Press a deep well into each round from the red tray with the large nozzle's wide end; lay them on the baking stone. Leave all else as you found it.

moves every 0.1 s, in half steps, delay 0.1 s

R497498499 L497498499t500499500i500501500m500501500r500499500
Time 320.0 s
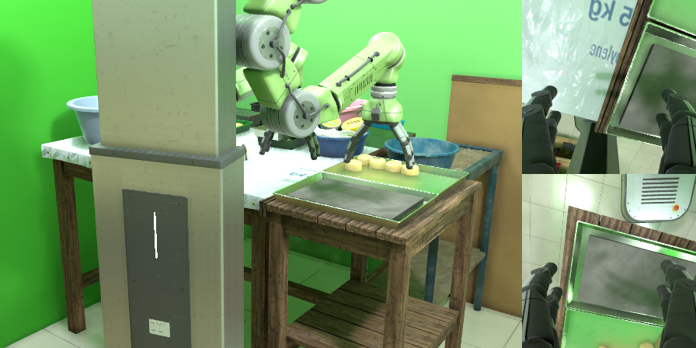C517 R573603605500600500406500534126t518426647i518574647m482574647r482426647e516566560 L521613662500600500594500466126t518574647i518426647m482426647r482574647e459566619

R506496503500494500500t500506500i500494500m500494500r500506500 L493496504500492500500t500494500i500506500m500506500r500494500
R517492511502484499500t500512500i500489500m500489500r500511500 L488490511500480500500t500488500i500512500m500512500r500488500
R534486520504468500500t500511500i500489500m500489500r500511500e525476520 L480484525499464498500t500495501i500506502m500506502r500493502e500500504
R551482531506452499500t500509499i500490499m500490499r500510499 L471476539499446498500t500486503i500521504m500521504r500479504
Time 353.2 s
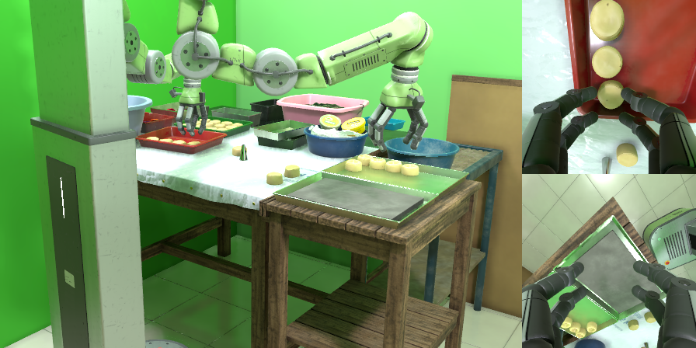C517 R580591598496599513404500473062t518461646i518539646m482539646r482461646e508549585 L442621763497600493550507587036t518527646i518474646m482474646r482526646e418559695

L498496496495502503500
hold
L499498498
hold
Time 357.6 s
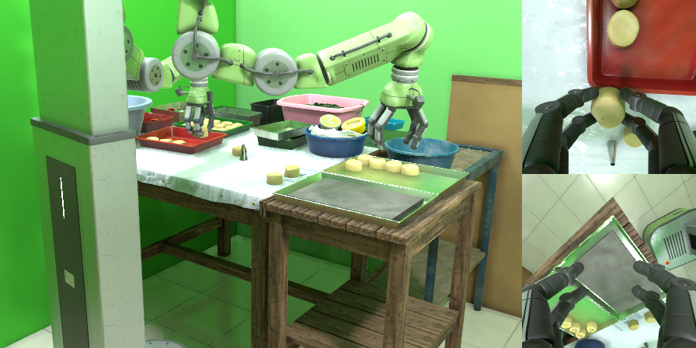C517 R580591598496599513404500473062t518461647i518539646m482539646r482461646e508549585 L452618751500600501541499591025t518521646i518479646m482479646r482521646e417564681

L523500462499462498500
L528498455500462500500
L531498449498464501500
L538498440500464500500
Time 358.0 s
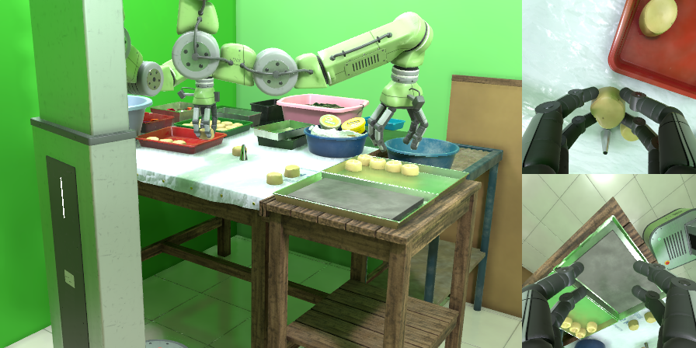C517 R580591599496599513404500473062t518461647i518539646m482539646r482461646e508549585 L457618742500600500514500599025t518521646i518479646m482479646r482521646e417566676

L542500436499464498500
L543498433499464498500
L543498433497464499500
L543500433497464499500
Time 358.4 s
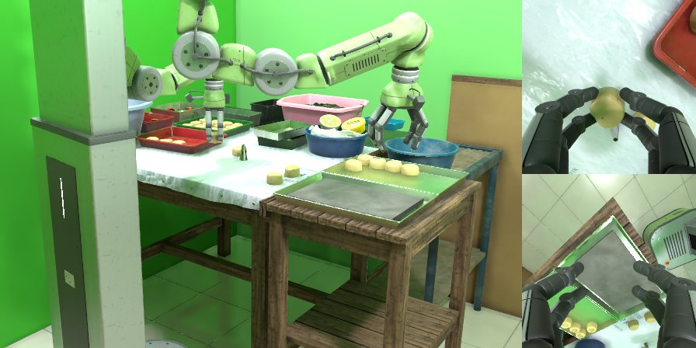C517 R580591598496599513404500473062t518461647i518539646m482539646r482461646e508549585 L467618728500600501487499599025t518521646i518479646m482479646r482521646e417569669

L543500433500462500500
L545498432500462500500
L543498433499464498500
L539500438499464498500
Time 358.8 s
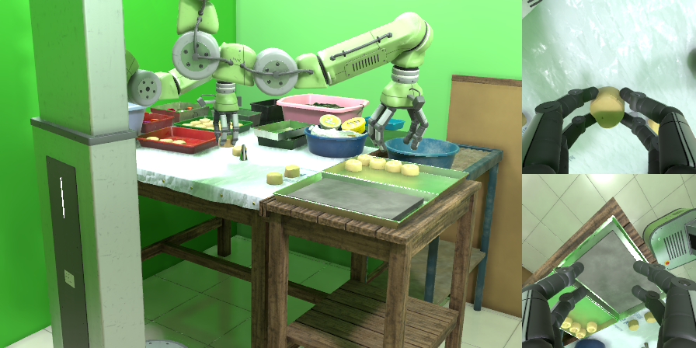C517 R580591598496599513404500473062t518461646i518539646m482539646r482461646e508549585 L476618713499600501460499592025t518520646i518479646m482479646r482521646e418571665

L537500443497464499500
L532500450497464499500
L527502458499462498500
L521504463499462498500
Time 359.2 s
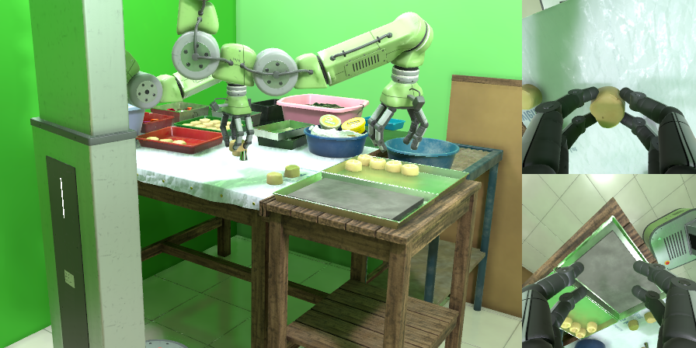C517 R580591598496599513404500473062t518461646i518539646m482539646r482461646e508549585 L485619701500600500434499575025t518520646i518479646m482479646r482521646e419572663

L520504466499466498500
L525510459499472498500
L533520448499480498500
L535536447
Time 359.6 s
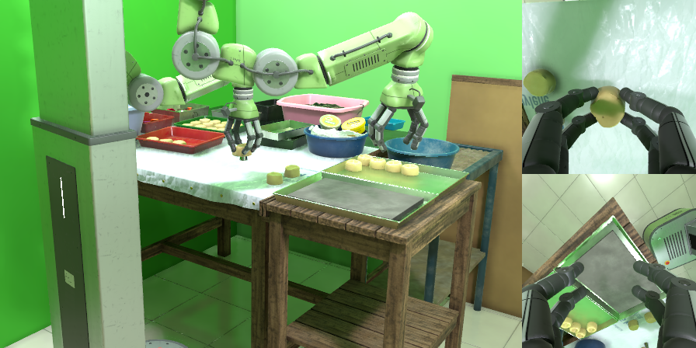C517 R580591598496599513404500473062t518461647i518539646m482539646r482461646e508549585 L490621693500600500420500561025t518520646i518479646m482479646r482521646e421574661

L528548455
L515548473
L504542491i500501500
L497534499499500498500t500502500i500498500m500498500r500502500
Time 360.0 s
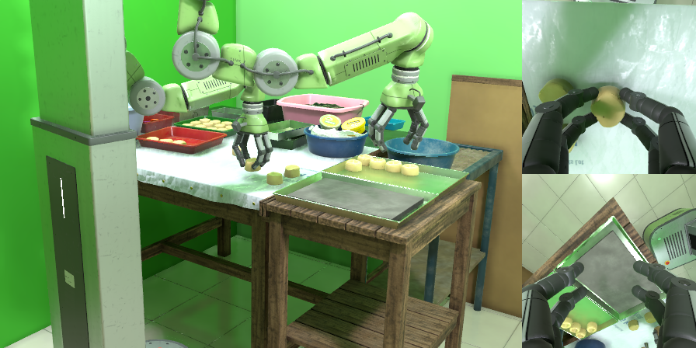C517 R580591598496599513404500473062t518461646i518539646m482539646r482461646e508549585 L495630685500600500419500559025t518520646i518479646m482479646r482521646e422576660

L496526500t500507500i500493500m500493500r500507500
L497516499t500510500i500490500m500490500r500510500
Lt500509500i500491500
hold
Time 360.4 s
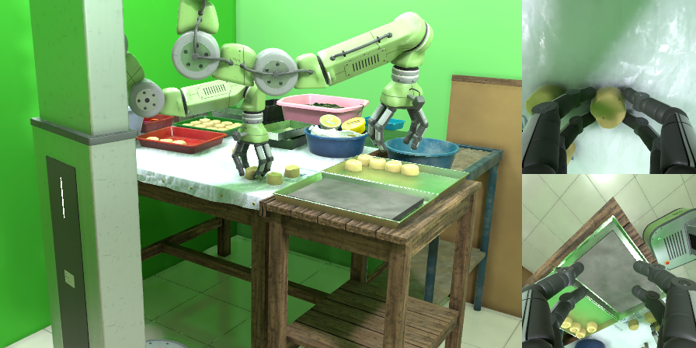C517 R580591598496599513404500473062t518461647i518539646m482539646r482461646e508549585 L495635685500600500419500559040t518528646i518472646m482472647r482528646e422576660

hold
Lm500499500
hold
L496498502
L495498503
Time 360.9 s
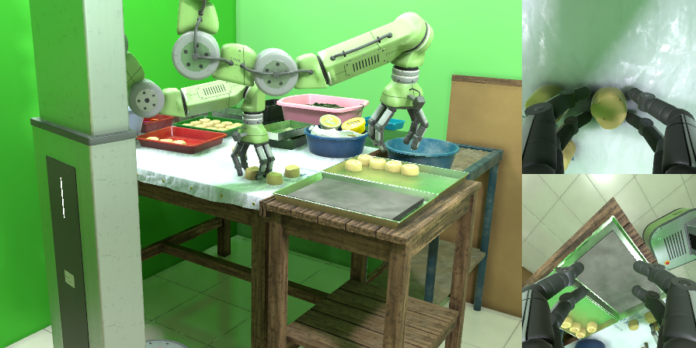C517 R580591598496599513404500473062t518461646i518539646m482539646r482461646e508549585 L495635685500600500419501559047t518532646i518469646m482469647r482531646e422576660

hold
hold
hold
L497482499
L495462503
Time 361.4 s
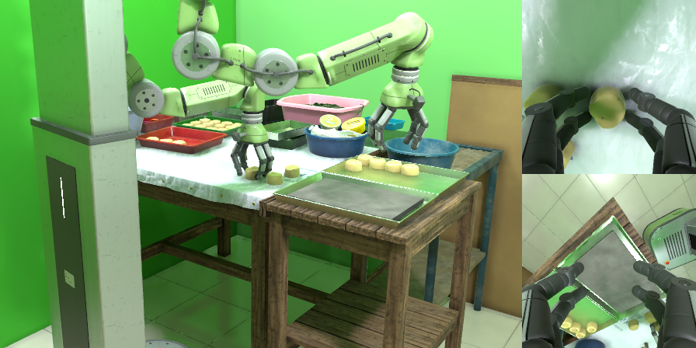C517 R580591598496599513404500473062t518461647i518539646m482539646r482461646e508549585 L495635685500600500419500559047t518532646i518469646m482469647r482531646e422576660

L483446519
L468442538
L450454559501498502500
L438470578502496504500
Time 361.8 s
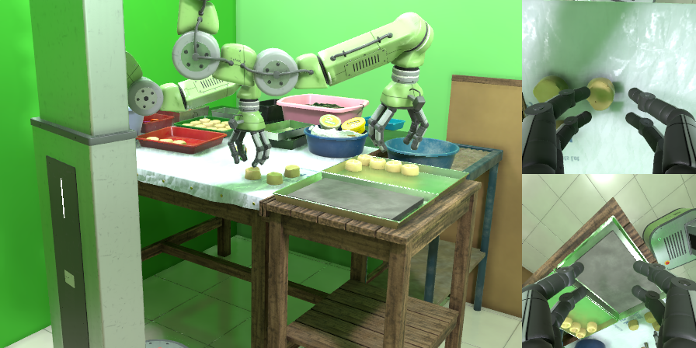C517 R580591598496599513404500473062t518461647i518539646m482539646r482461646e508549585 L491624691501600500419501559047t518532646i518469646m482469647r482531646e419575661

L430482589503496505500
L428490590503496505500
L427498588503496505500
L428500590503496505500
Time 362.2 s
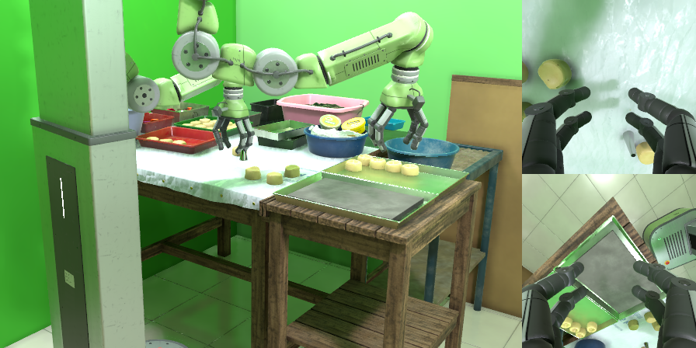C517 R580591598496599513404500473062t518461646i518539646m482539646r482461646e508549585 L476621709499600501417498556047t518532646i518469646m482469647r482531646e416574664

L427500591503496505500
L427498591
L428498590505498504500
L428500590505496504500
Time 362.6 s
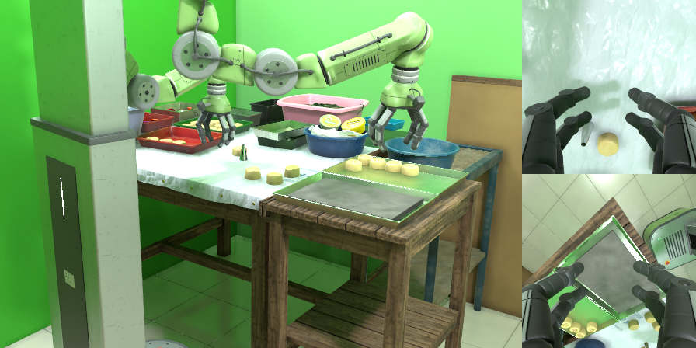C517 R580591598496599513404500473062t518461646i518539646m482539646r482461646e508549585 L462621728496600502416496554047t518532646i518469646m482469647r482531646e415572669

L428500590
L426498589503498505500
L426498589503496505500
L427498588505496504500
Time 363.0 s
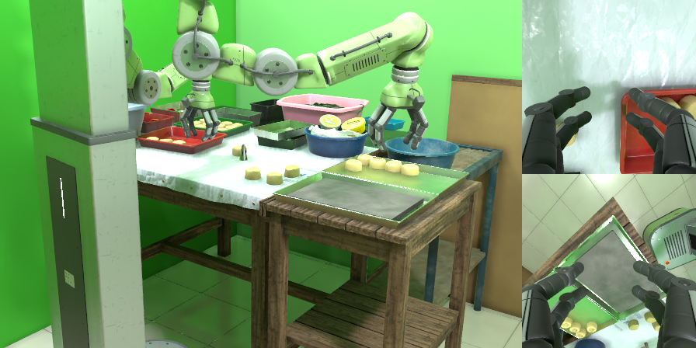C517 R580591598496599513404500473062t518461647i518539646m482539646r482461646e508549585 L447620747494600503415493553047t518532646i518469646m482469647r482531646e415570679

L433498585
L438498578504498503500
L450498559
L467500536502498504500
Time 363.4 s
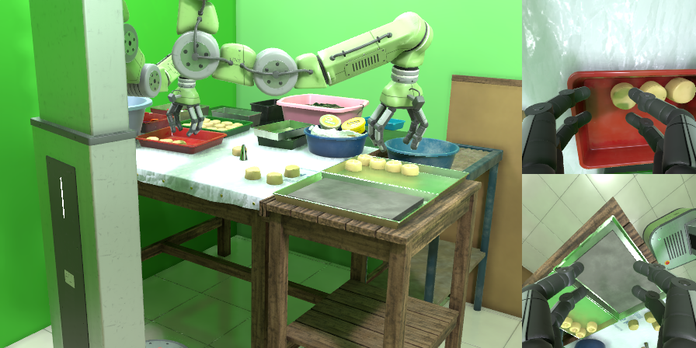C517 R580591598496599513404500473062t518461646i518539646m482539646r482461646e508549585 L433620765492600504414491551047t518532646i518469646m482469647r482531646e414567690

L485498518
L493498504
L497498499502500499500
hold
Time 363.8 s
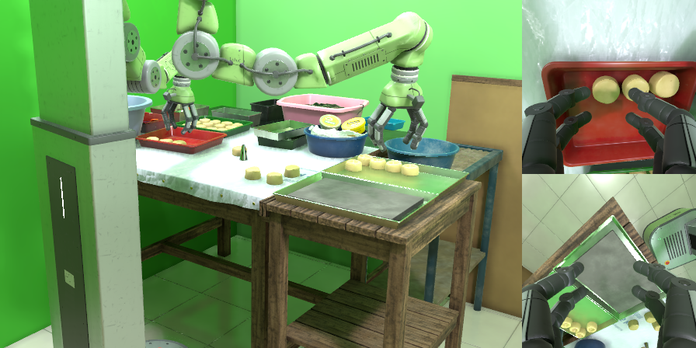C517 R580591598496599513404500473062t518461647i518539646m482539646r482461646e508549585 L430620768491599505414490550047t518532646i518469646m482469647r482531646e414566691

hold
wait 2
L499500498
L501500497
hold
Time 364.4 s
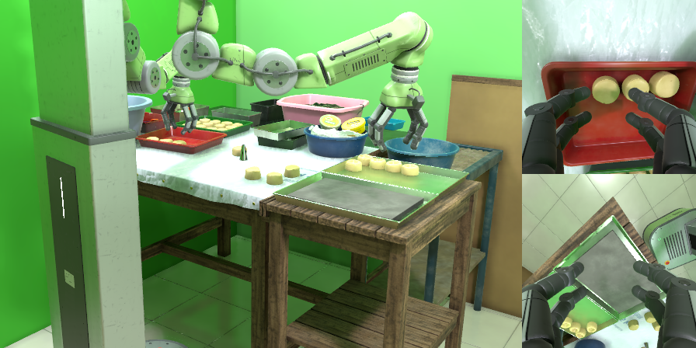C517 R580591598496599513404500473062t518461647i518539646m482539646r482461646e508549585 L431621768491599505414490550047t518532646i518469646m482469647r482531646e414567691

hold
hold
L499510498
L499524498500498500500
L501536497
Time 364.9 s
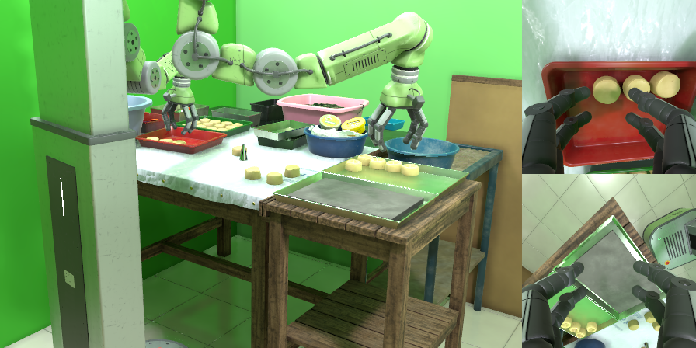C517 R580591598496599513404500473062t518461647i518539646m482539646r482461646e508549585 L431622768491599505414490550047t518532646i518469646m482469647r482531646e414567691

L500540496500498500500
L499536498
L499530498t500497500i500502500m500503500r500498500
L499526498t500492500i500508500m500508500r500492500
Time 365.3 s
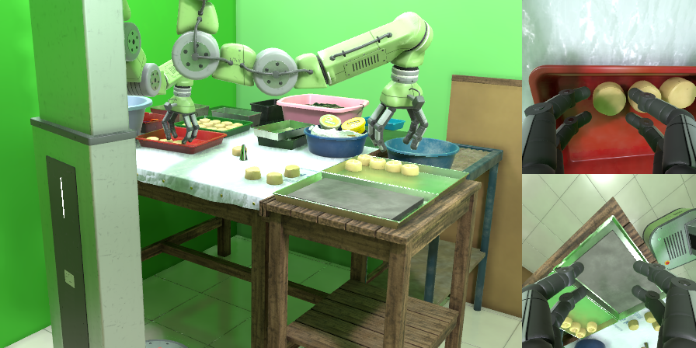C517 R580591598496599513404500473062t518461647i518539646m482539646r482461646e508549585 L431630768491599505413490549047t518532646i518469646m482469647r482531646e414569691

L499522498t500499500i500501500m500502500r500499500
L499512498t500499500i500502500m500502500r500498500
Lt500496500i500503500m500503500r500497500
Lt500495500m500505500
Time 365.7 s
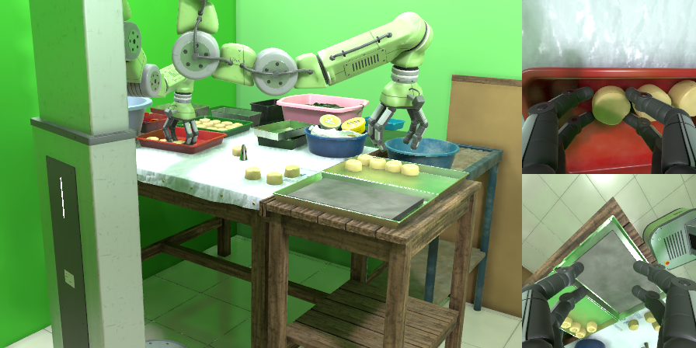C517 R580591598496599513404500473062t518461647i518539646m482539646r482461646e508549585 L431634768491599505413490549040t518528647i518472646m482473647r482528646e414569691

Lt500495500i500504500m500505500r500496500
Lt500496500i500504500m500504500r500496500
Li500504500r500496500
Lt500499500i500501500r500498500
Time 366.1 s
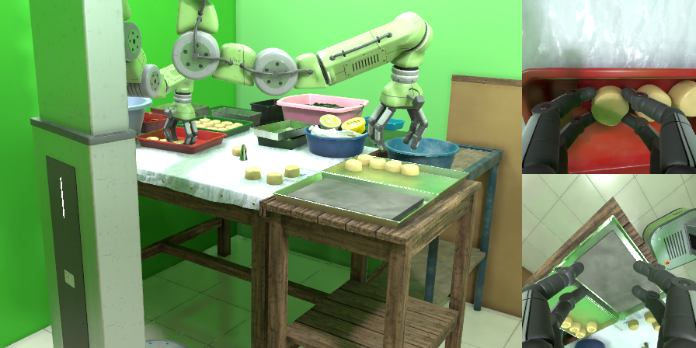C517 R580591598496599513404500473062t518461647i518539646m482539646r482461646e508549585 L431634768491599505413490549028t518521647i518477646m482479647r482523647e414569691

Lt500498500i500501500m500503500r500498500
Li500501500
hold
Lm500503499r500498499
L497498499t500498499i500502499
L497486499
L499472498i500502500r500498500
L500458500
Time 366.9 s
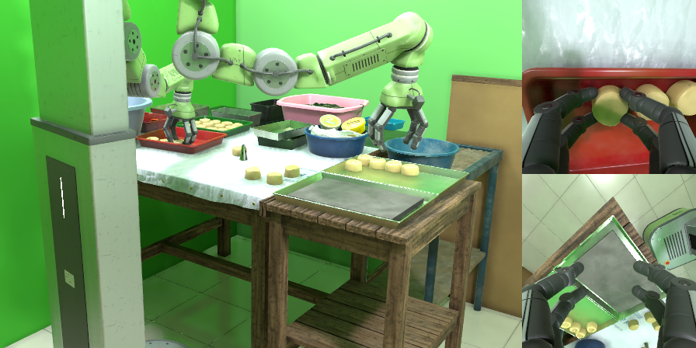C517 R580591598496599513404500473062t518461647i518539646m482539646r482461646e508549585 L431631768491599505413490549026t518520646i518478646m482480647r482523646e414569690

L499454498
L500456500
L499466498
L499482498
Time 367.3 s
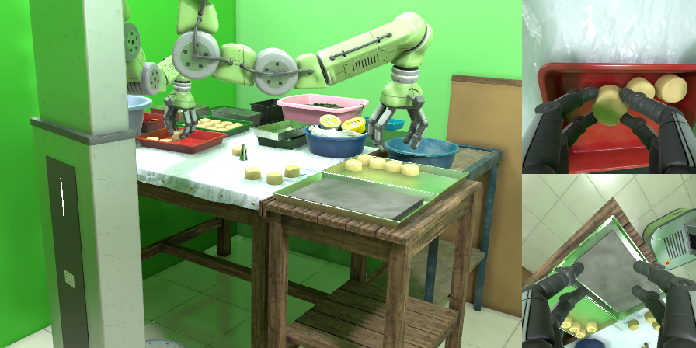C517 R580591598496599513404500473062t518461647i518539646m482539646r482461646e508549585 L431623767491599505413490549026t518520646i518478647m482480646r482522646e414567691

hold
hold
L509490491
L522482478
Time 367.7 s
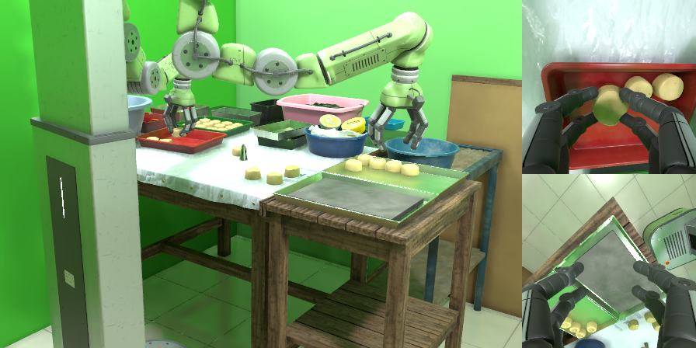C517 R580591599496599513404500473062t518461647i518539646m482539646r482461646e508549585 L432622767491599505413490549025t518520646i518479647m482480646r482522646e414567691

L545482461
L563486445
L574490436499504498500
L581494432497506495500
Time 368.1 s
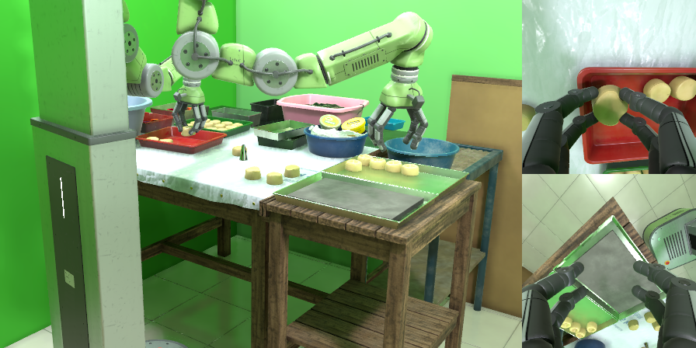C517 R580591598496599513404500473062t518461647i518539646m482539646r482461646e508549585 L444619757491599505414490550025t518520646i518479647m482480646r482522646e417569684

L583496431495506496500
L583498431495504496500
L583500431497504495500
L580500430497504495500
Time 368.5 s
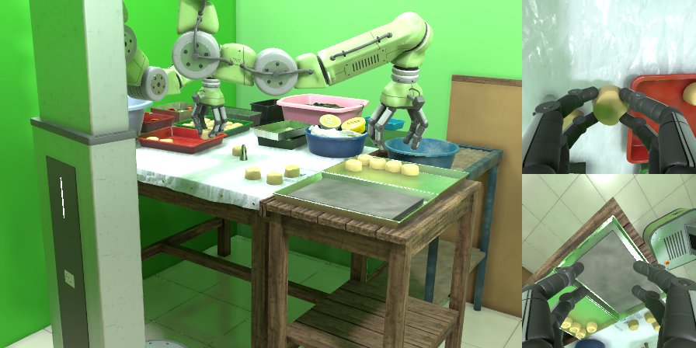C517 R580591598496599513404500473062t518461647i518539646m482539646r482461646e508549585 L465618740495600504416493553025t518520646i518479647m482480646r482522646e421570678

L580500430e523496483
L581498432498504496500e527494487
L583498431497504495500e528496489
L581500432497504495500e531498490
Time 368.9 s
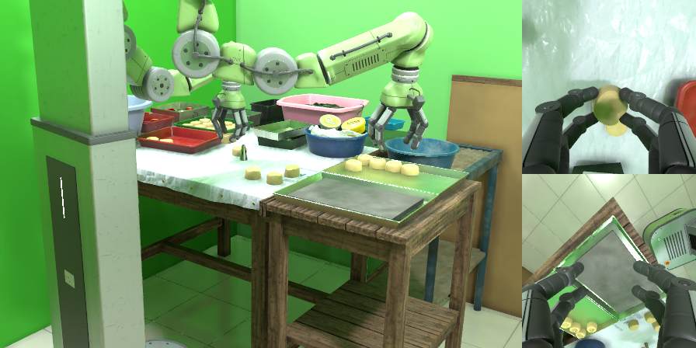C517 R580591598496599513404500473062t518461646i518539646m482539646r482461646e508549585 L483619725496600502417496555025t518520646i518479647m482480646r482522646e426569674

L581502432497504495500
L581504432497504495500
L580514433495504496500
L575524438497504495500
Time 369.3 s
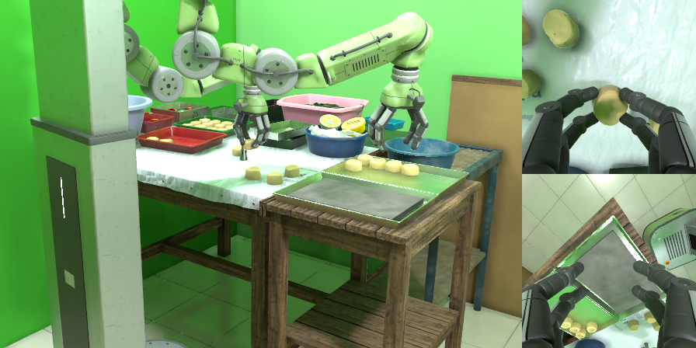C517 R580591598496599513404500473062t518461647i518539646m482539646r482461646e508549585 L498620712498600501418498558025t518520646i518479647m482480646r482522646e434568672

L561538448
L541548463
L520548482
L504540495
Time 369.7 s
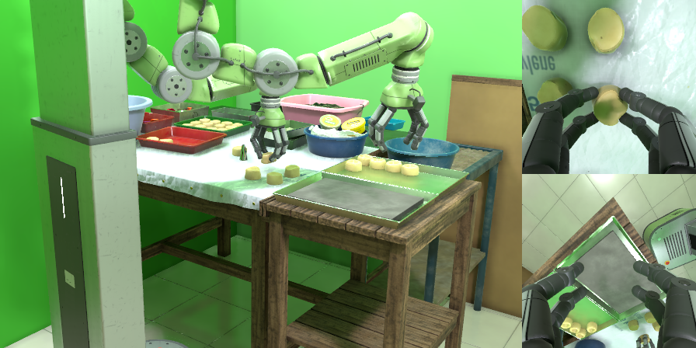C517 R580591598496599513404500473062t518461647i518539646m482539646r482461646e508549585 L509630704499600500419499558025t518520646i518479647m482481646r482522646e439569670

L498532501t500502500i500498500m500498500r500502500
L496526502t500508500i500493500m500492500r500506500
L496516502t500511500i500490500m500489500r500509500
Lm500490500r500508500
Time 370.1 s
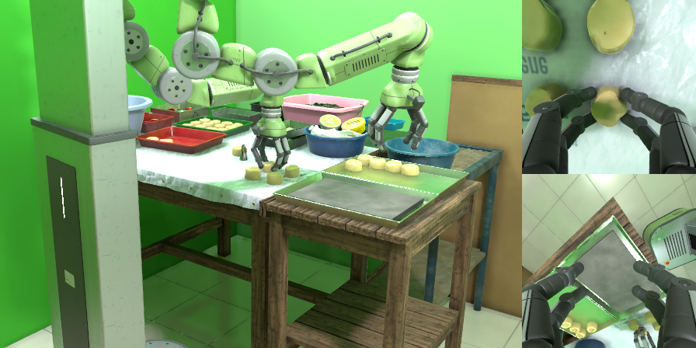C517 R580591598496599513404500473062t518461647i518539646m482539646r482461646e508549585 L509636704500600500419500558041t518529646i518472647m482473646r482528646e439570671

hold
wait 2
L497498499
L496498500
hold
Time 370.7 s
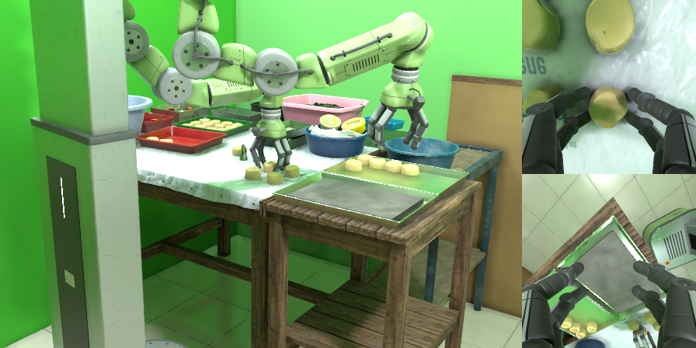C517 R580591598496599513404500473062t518461646i518539646m482539646r482461646e508549585 L509636704500600500419500558046t518531646i518469647m482468646r482531646e439570670

hold
hold
L497480499
L496460502
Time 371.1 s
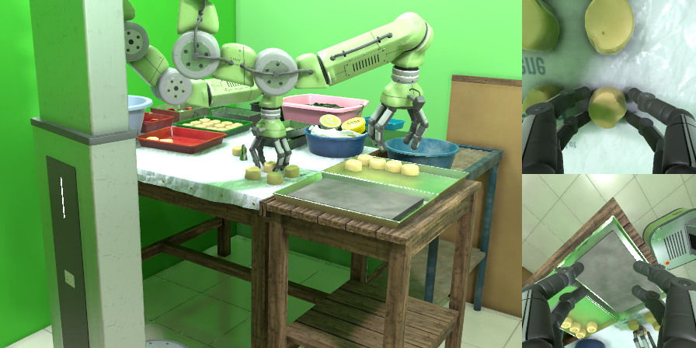C517 R580591598496599513404500473062t518461646i518539646m482539646r482461646e508549585 L508634704500600500419500558046t518531646i518469647m482468646r482531646e438570670

L485444515
L467438532
L449448553
L434464571498498501500
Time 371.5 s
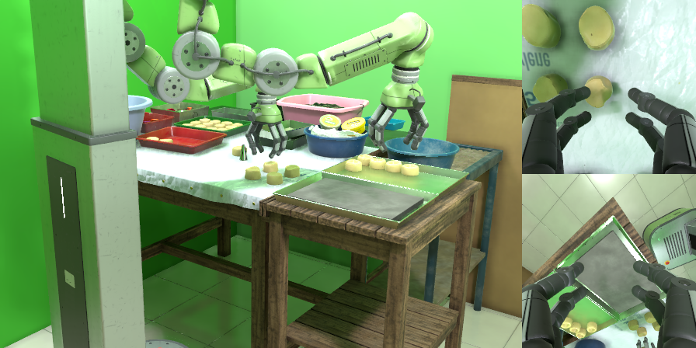C517 R580591598496599513404500473062t518461647i518539646m482539646r482461646e508549585 L503622710501600501419500558047t518531646i518469647m482468646r482531646e435569672

L425480580498496501500
L425490583501494502500
L425496583501494502500
L425498583
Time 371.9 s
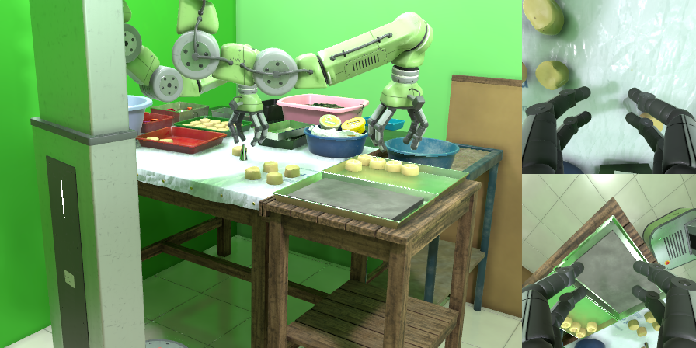C517 R580591598496599513404500473062t518461646i518539646m482539646r482461646e508549585 L487620728501600500417501556047t518531646i518469647m482468646r482531646e430569677

L424498581501496502500
L424498581501496502500
L425498583501496502500
L425498583500496500500
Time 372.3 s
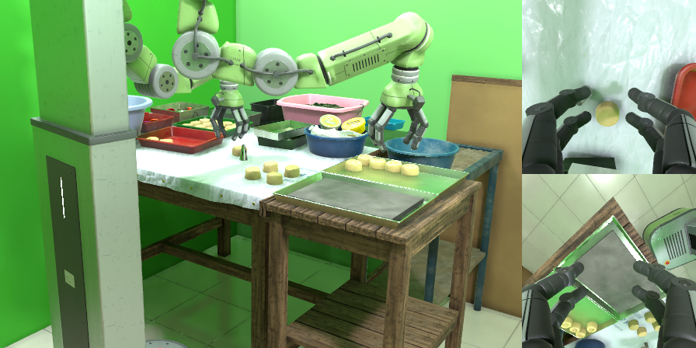C517 R580591598496599513404500473062t518461647i518539646m482539646r482461646e508549584 L471619746500600500415500553047t518531646i518469647m482468646r482531646e426567684

L424500581500496500500
L424502581503496501500
L425504580503494501500
L427508579501494502500
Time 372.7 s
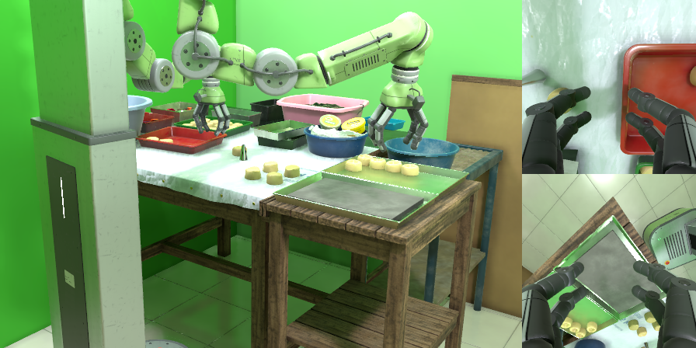C517 R580591598496599513404500473062t518461647i518539646m482539646r482461646e508549584 L456620763500600499414501550047t518531646i518469647m482468646r482531646e422564694

L430518575
L437530569
L460542543
L483548519
